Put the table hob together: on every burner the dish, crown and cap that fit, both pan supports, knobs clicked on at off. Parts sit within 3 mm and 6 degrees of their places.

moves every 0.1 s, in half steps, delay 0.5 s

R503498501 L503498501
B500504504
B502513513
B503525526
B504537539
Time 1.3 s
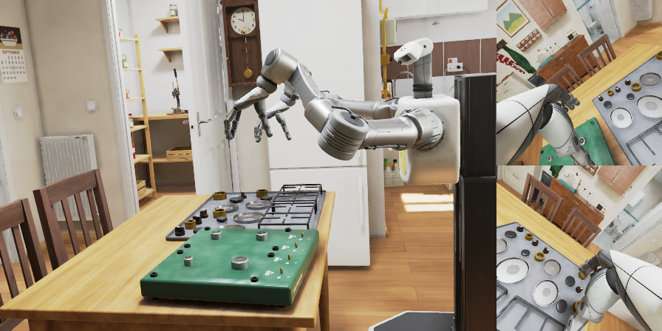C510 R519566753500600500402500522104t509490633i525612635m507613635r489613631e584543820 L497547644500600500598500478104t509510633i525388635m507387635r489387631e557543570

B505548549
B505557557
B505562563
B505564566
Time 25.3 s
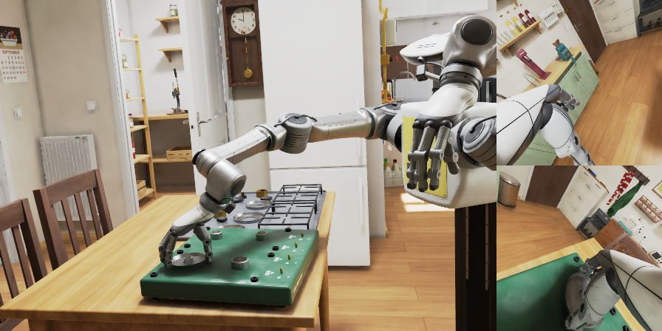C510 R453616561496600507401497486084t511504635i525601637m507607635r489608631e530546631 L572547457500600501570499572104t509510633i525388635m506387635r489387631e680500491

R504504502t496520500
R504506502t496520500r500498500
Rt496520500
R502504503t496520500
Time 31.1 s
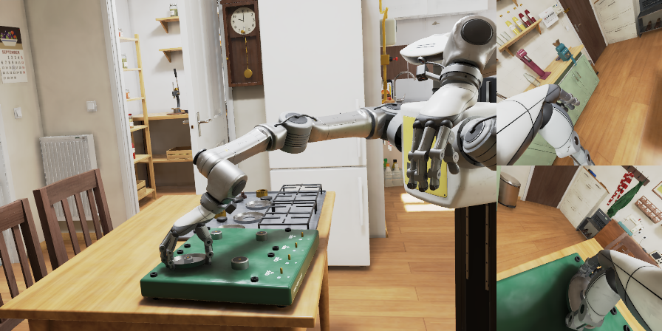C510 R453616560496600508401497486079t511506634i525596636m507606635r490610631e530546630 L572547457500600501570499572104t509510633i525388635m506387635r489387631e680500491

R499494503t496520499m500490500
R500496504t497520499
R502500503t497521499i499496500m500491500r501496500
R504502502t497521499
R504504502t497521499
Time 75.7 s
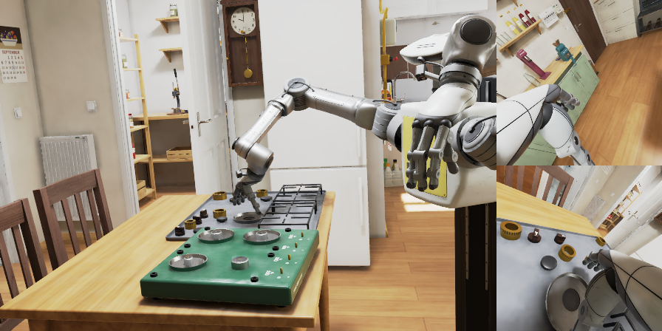C510 R488624706500600502454498589104t507475626i525629624m507629625r489630620e546523737 L572547458500600501570499572104t509510633i525388635m506387635r489387631e680500490

R502498496
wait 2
R502496499
hold
R502498499t500500499i500497502m500499501r500499501
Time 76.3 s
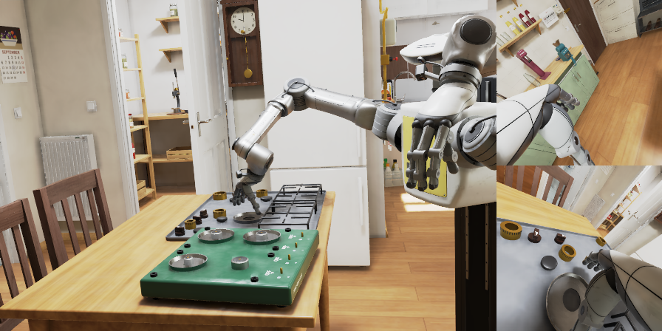C510 R488624706499600502454498589104t507475626i525629624m507629625r489630620e546523736 L572547458500600501570499572104t509510633i525388635m506387635r489387631e680500490

R502512499t501504501i500494504m500495504r500495503
R502526499t501507503i500491506m500492506r500492506e483510484
R502532499t501504502i500494504m500494504r500490507
R502528499i500494503m500494503r500496503
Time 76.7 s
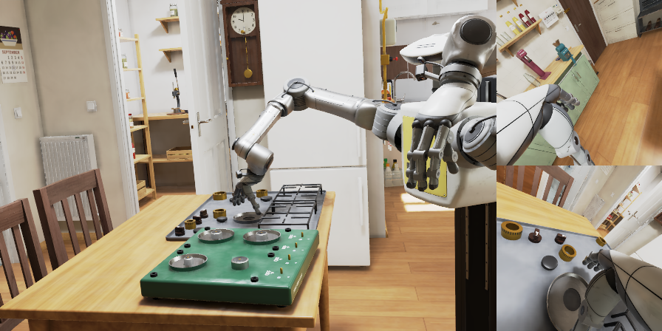C510 R488624706499600502454498589104t507475626i525629624m507629625r489630620e546523736 L572547458500600501570499572104t509510633i525388635m506387635r489387631e680500490

R503518498i500496502m500495502r500495503
Rt500500499
hold
Rt500501501m500500501
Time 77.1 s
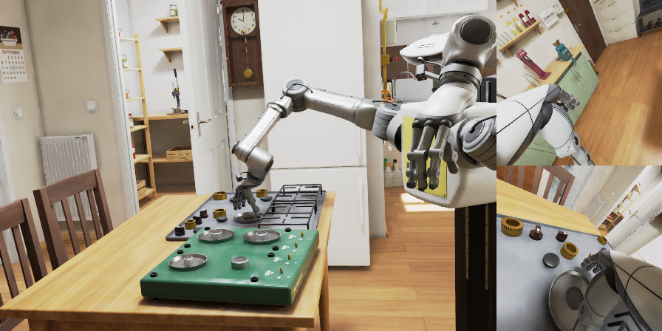C510 R488628706500600502454498589104t508480628i525622629m507623630r489624625e545524735 L572547458500600501570499572104t509510633i525388635m506387635r489387631e680500490

Rt500501501m500501500
Rt500507502i500497501m500499500
Rt500514503i500492503m500495501r500494502
Rt500517503i500490503m500494501
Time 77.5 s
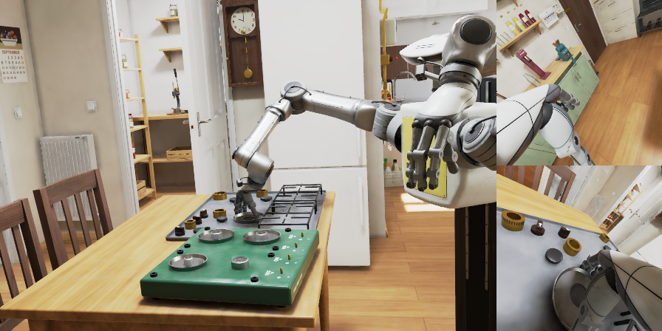C510 R488631706499600502454498589104t508482628i525617632m507617632r489618629e543526734 L572547458500600501570499572104t509510633i525388635m506387635r489387631e680500490

Rt499518503i500488503m500494501
Rt499517503m500494501r500499500
Rt499517503i499488503m499493501
Rt499517503
Rt499517503
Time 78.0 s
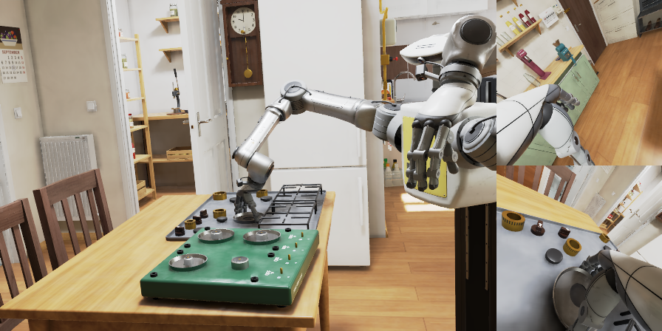C510 R488631706499600502454498589104t509487630i525615633m507616633r489616630e543526734 L572547458500600501570499572104t509510633i525388635m506387635r489387631e680500490

R502494499t499517503
R502488499t499517502
R502480499t499517502
R503474501t499517502m500493501
R503478501t498516502
R502484499t498516502i499487503
R501490497t498516502r501498501
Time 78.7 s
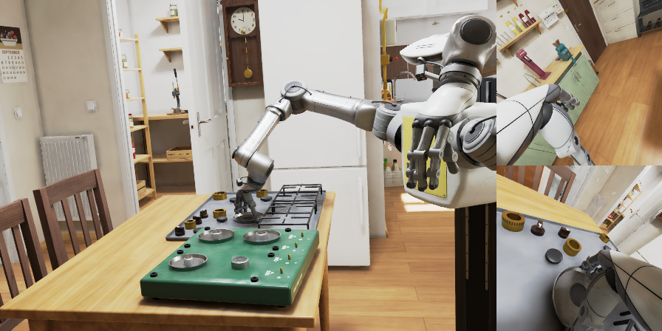C510 R488631706500600502454498589104t509488631i525615633m507616633r488614630e543526734 L572547458500600501570499572104t509510633i525388635m506387635r489387631e680500490

Rt498516502
Rt498516502
Rt498516502r500497501
Rt498516502
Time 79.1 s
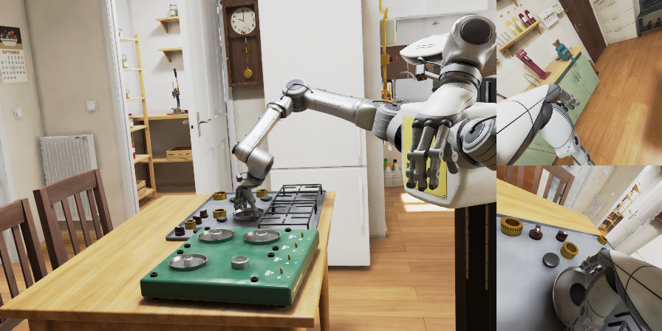C510 R488627706499600502454498589104t509489631i525615633m507616633r488615630e545524735 L572547458500600501570499572104t509510633i525388635m506387635r489387631e680500490

R503486498t498516502
R504474495t498516502r501497501
R502460480500498500500t498516502
R501450460500496500500t497516502
R500448432500492500500t497516502r500496501
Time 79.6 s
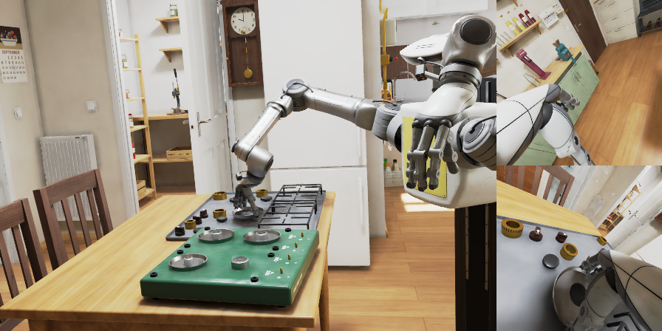C510 R488626706499600502454498589104t509489631i525615633m507616633r489615630e545524735 L572547458500600501570499572104t509510633i525388635m506387635r489387631e680500490

R499452411500488500500t497516502
R497458401500486500500t497516502e463478441
R497464396500486500500t497516502r501497501
R500468397500488500500t497516502
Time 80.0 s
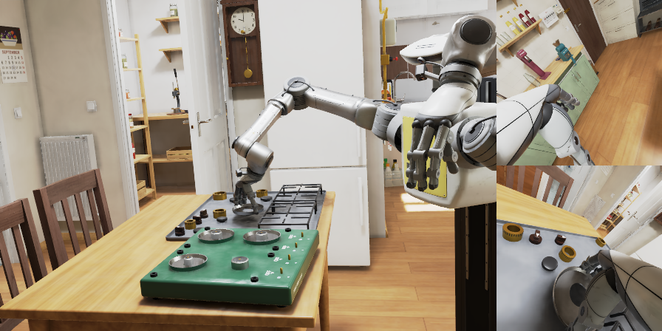C510 R488620703499600502453498588104t509489631i525615633m507616633r489614631e546521735 L572547458500600501570499572104t509510633i525388635m506387635r489387631e680500490

R498472395500486500500t497516502
R498474395500486500500t497516502r501496501
R497478393500486500500t497516502
R499478392500486500500t497516502
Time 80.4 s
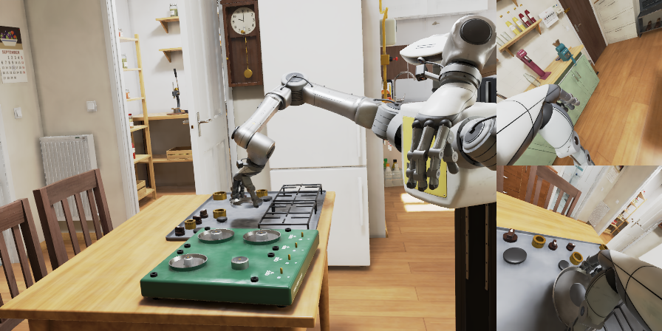C510 R487611685499600502445498584104t509489631i525615633m507616633r489614631e540516724 L572547458500600501570499572104t509510633i525388635m506387635r489387631e680500490

R499480392500486500500t497516502e473494418
R497484393498486501500t497516502e476496416
R497484393498486501500t497516502
R499486392500486500500t497516502
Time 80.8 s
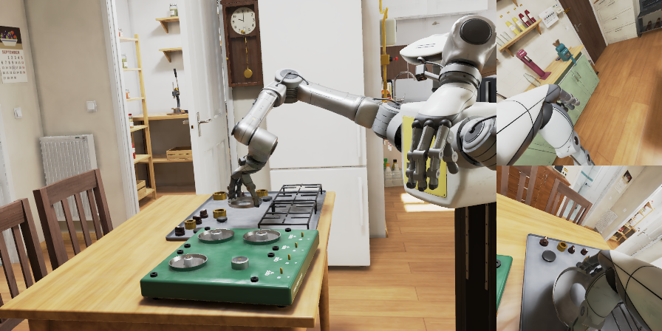C510 R487605663499600502437498578104t509489631i525615633m507616633r489614631e533514709 L572547458500600501570499572104t509510633i525388635m506387635r489387631e680500490

R499488392499486498500t497516502
R497490393498486501500t497516502
R498490395498484501500t497516502
R500492394498484501500t497516502
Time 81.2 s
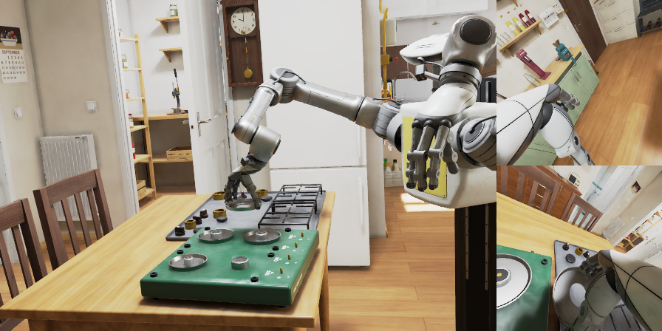C510 R486602643499600502431498572104t509489631i525615633m507616633r489614631e529513696 L572547458500600501570499572104t509510633i525388635m506387635r489387631e680500490

R499494392498486501500t497516502
R497496393498486501500t497516502
R497498393498486501500t497516502
R498500395498486501500t497516502
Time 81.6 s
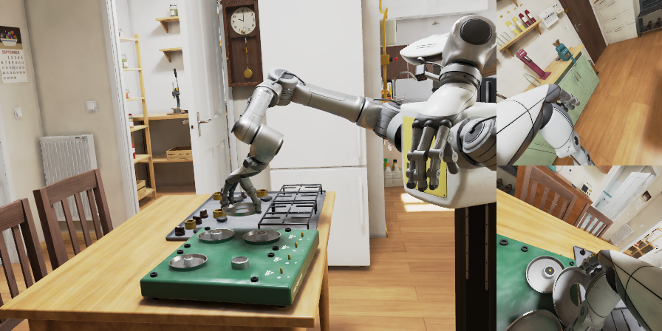C510 R486600617499600502423498564104t509489631i525615633m507616633r489614631e526514674 L572547458500600501570499572104t509510633i525388635m506387635r489387631e680500490

R498504395498486501500t497515502
R497508396499486503500t497515502
R497514396499486503500t497516502
R498520402497486502500t497516502
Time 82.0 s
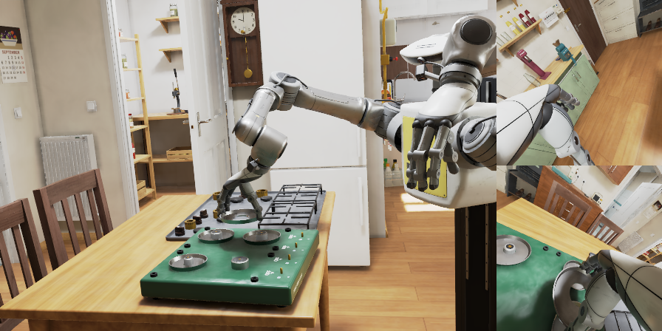C510 R485599594500600502416499555104t509489631i525615633m507616633r489614631e527518656 L572547458500600501570499572104t509510633i525388635m506387635r489387631e680500490

R497528412497488502500t497516502
R499532437498490501500t497516502
R500536462499494503500t497516502r500497501
R499528487t496516502i499487503
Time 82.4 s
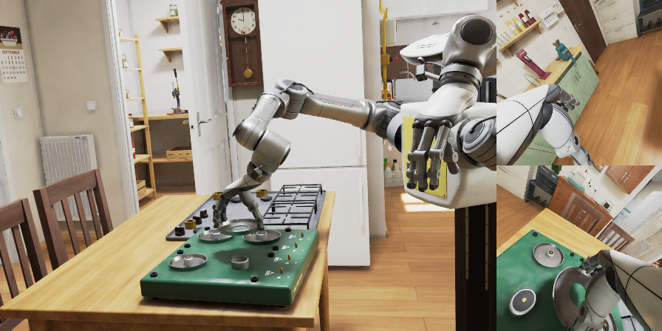C510 R485600571500600502411499546104t509489631i525615633m507616633r489614631e531525636 L572547458500600501570499572104t509510633i525388635m506387635r489387631e680500491

R499518498t496515502
Rt496515502r501496501
R502502503t496516502
Rt496516502
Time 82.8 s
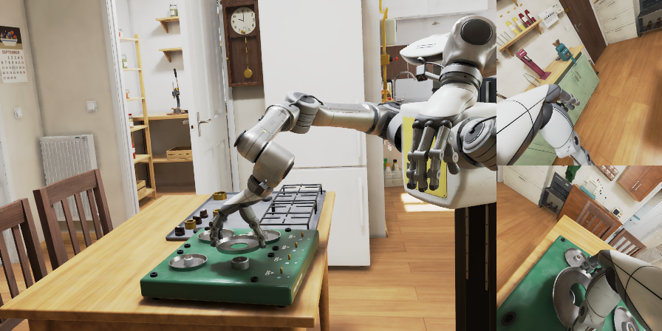C510 R485607554500600502408499539104t509489631i525615633m507616633r489614631e536534623 L572547457500600501570499572104t509510633i525388635m506387635r489387631e680500491

Rt496516502
Rt496516502r500497501
Rt496516502
Rt496516502
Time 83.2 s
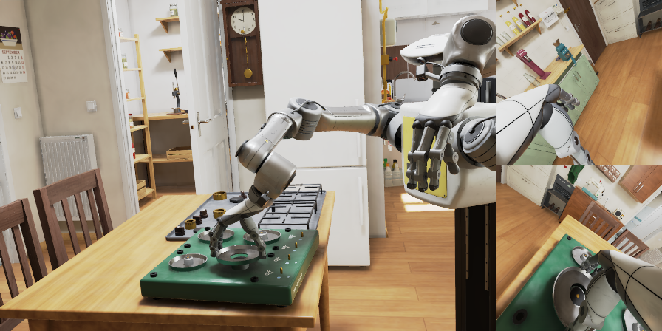C510 R484610553499600501408498539104t509488631i525614633m507615633r489614631e536536622 L572547457500600501570499572104t509510633i525388635m506387635r489387631e680500491

R503498505t496516502
Rt496516502
Rt496516502
Rt496516502i499487504
Rt496516502r501497500
Rt496515502
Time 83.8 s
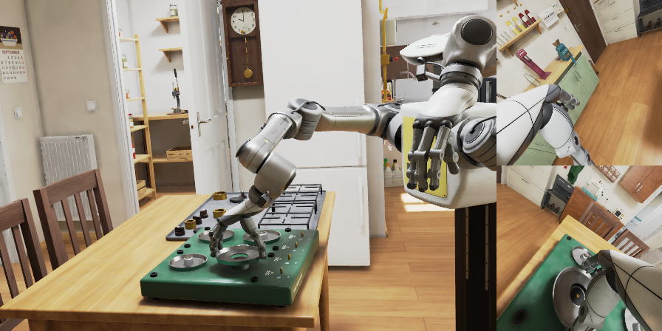C510 R484610553499600501408498539104t509488631i525614633m507615633r489614631e536536623 L572547457500600501570499572104t509510633i525388635m506387635r489387631e680500491

R502500503502500499500t496516502
R500504504503500498500t496516502r501498500
R499508503t496516502
R501508502t496515502r501499500
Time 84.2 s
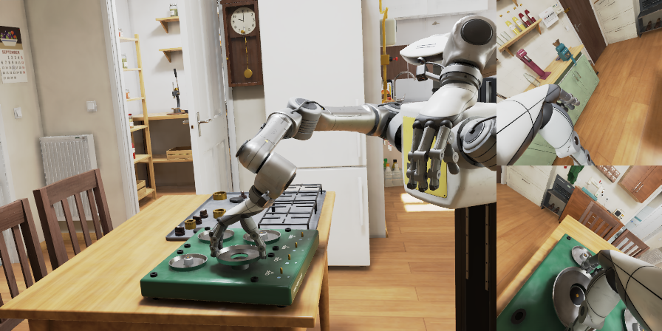C510 R485610553499600501408498539104t509488631i525615633m507615633r489614631e536535623 L572547457500600501570499572104t509510633i525388635m506387635r489387631e680500491

R504508502t496515502
R504510502t496515502
R503510501t496515502
R501510502t496515502
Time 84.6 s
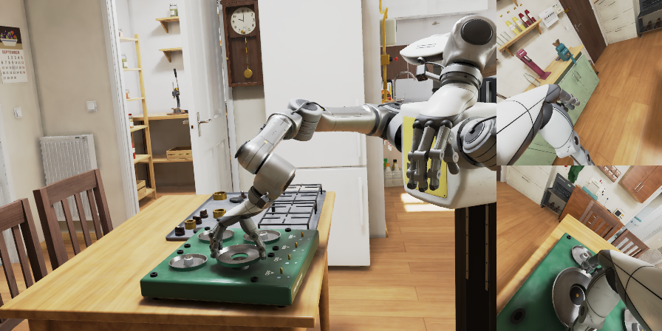C510 R484611554500600503408499539104t509488631i525615634m507615633r489614631e536536622 L572547457500600501570499572104t509510633i525388635m506387635r489387631e680500491

R502510503t496515502
R502510503t496515502
R503508501t496515502i498487503
R501508502t496515502
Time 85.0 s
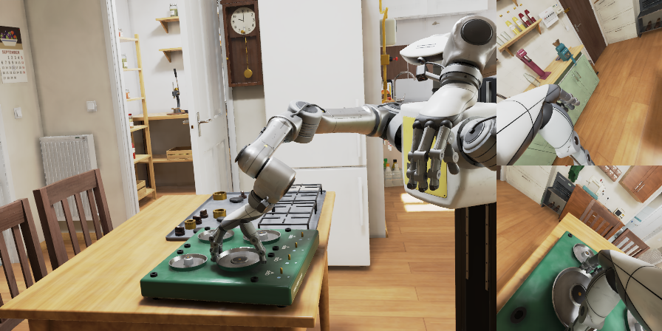C510 R484614554500600503408499539104t509488631i525615634m507615633r489614630e536538622 L572547457500600501570499572104t509510633i525388635m506387635r489387631e680500491

Rt496515502m500493502
R502502503t496515502
Rt496516502
R502502503500500500500t496515502r500498501
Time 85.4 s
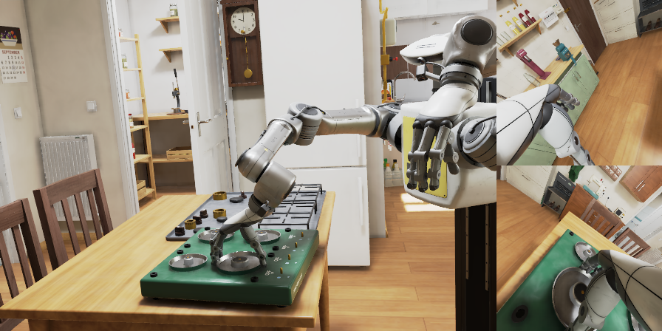C510 R484616554500600503408499539104t509488631i525614634m507615633r489614630e536539622 L572547457500600501570499572104t509510633i525388635m506387635r489387631e680500491

Rt496515502i499487503
Rt497511502i499491503m500495501r500499500
Rt499503501i500497501m500499500
R502500503t500499500i500501500m500501500r500500499
Rt500500499m500501499r500501499
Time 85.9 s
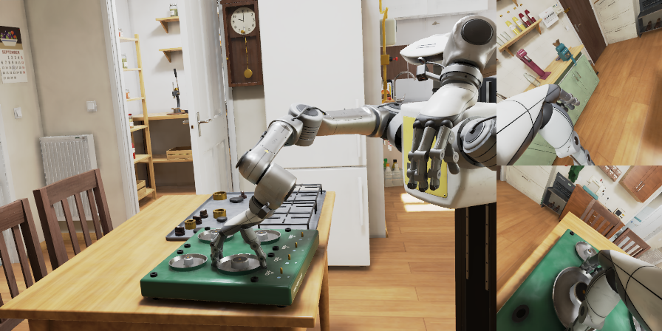C510 R484617554499600503408498539104t509488631i525614633m507615634r489614630e536540621 L572547457500600501570499572104t509510633i525388635m506387635r489387631e680500490

Rt500500499i500501499m500501499r500502499
R502496503t500499499m500501499r500502499
R501492502t500497498i500503497m500504498r500504498
R503484501t499491497i500508495m500508495r500509495
R504478502t499491497i500509495m499508495r500510494
R502470503t499495498i500506496
R501468502
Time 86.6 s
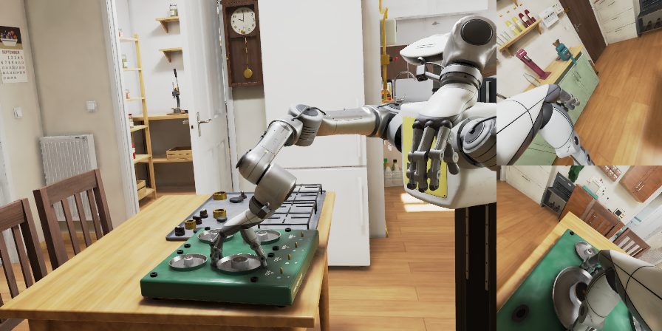C510 R484617554499600503408498539104t508486630i525616633m507617633r489615629e536540621 L572547457500600501570499572104t509510633i525388635m506387635r489387631e680500491

R503474501m500501499
R504484502t500499500
hold
hold
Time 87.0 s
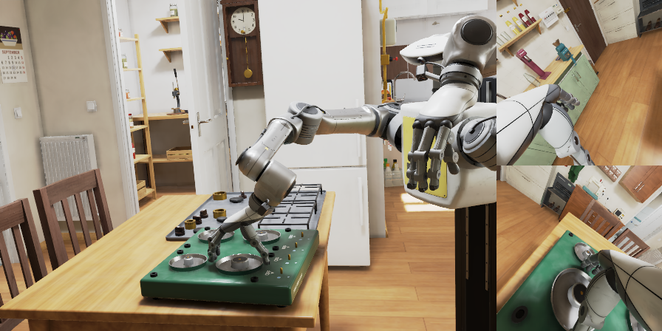C510 R484614554499600503408498539104t507478627i525623628m507624629r489624625e536538622 L572547457500600501570499572104t509510633i525388635m506387635r489387631e680500491

hold
hold
Rt500502501i500498502m500499501r500497501
Rt501506503i500494505m500495503r498476504
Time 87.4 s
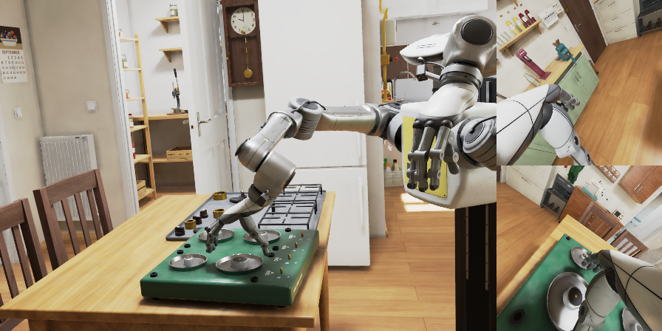C510 R484609554499600503408498539104t507477626i525626626m506626627r489627623e536535622 L572547457500600501570499572104t509510633i525388635m506387635r489387631e680500491

Rt501511505i501492506m500491506r498432488
Rt502513506i500486507m500489507r500424459
Ri500492504m500491505r502450451
R501498502t500504502i500496502r502486465
Rr501498485
Rr501499493
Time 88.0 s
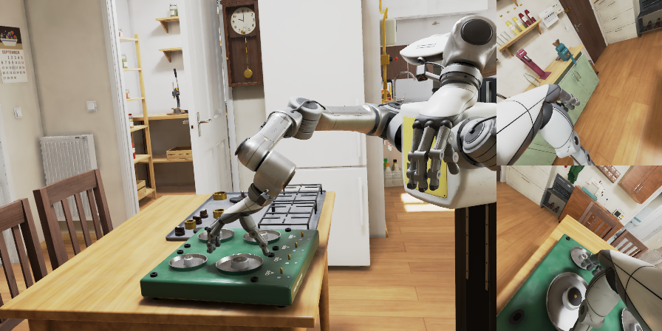C510 R484609554499600503408498539104t508480628i525622630m506623629r487609626e536535622 L572547457500600501570499572104t509510633i525388635m506387635r489387631e680500491

R502496503t500502501i500495501m501497501
R500486507t501505501i500492501m501494501
R498474515500502500500t501509500i500490500m500491500
R493464537500506500500t502510500i500490499m500490499
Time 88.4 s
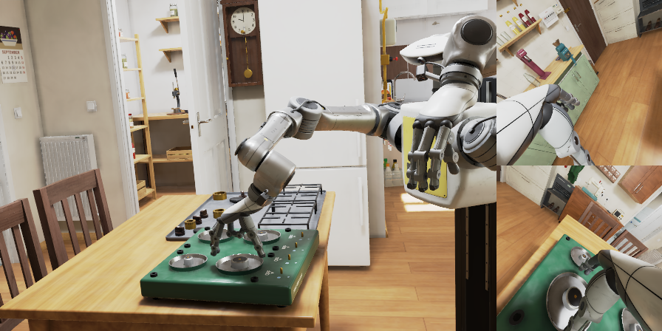C510 R484609554499600503408498539104t509490633i525613635m506613635r489544576e536535622 L572547457500600501570499572104t509510633i525388635m506387635r489387631e680500491

R486464561500510500500i500490499m500489499
R476468586500512500500t501505499i500490500m500489500
R470476599499514498500t501507500m500490500
R468480604499518498500i500495500m500495500
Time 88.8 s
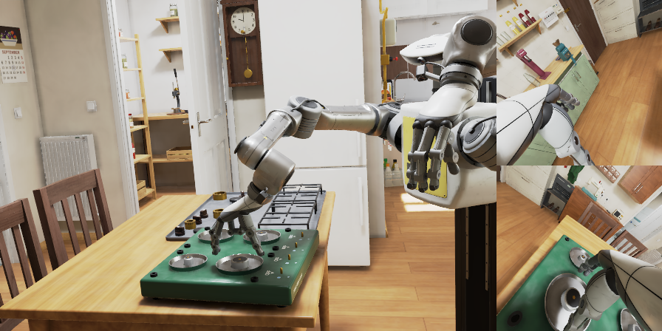C510 R484607555499600503408498539094t509495635i525604636m507607636r490543571e536533624 L572547457500600501570499572104t509510633i525388635m506387635r489387631e680500491

R469486606500518500500t501505500m500497500
R469492606500516500500t501505500i500499500
R468496607502518499500t500502500i500499500
R468498607501518497500t500507500i500496500m500496500r500501499
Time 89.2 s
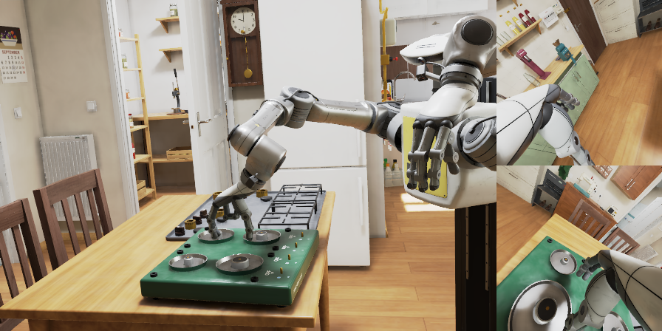C510 R479601568499600502411498545074t511504634i525592635m507594635r490543571e532528633 L572547457500600501570499572104t509510633i525388635m506387635r489387631e680500491

R469500606499518498500t500502500i501500500m500499500r500501500
R469500606500516500500i500501500
R468502604502516499500r500500501
R470506603502518499500
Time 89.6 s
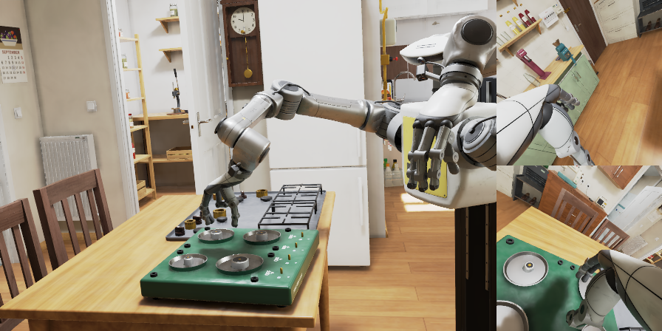C510 R472598590499600501417498556063t512511634i525589635m507590635r490543571e526523651 L572547457500600501570499572104t509510633i525388635m506387635r489387631e680500491

R468508604500518500500
R468508604500516500500e499506552
R468508604501516502500
R470510603501516502500
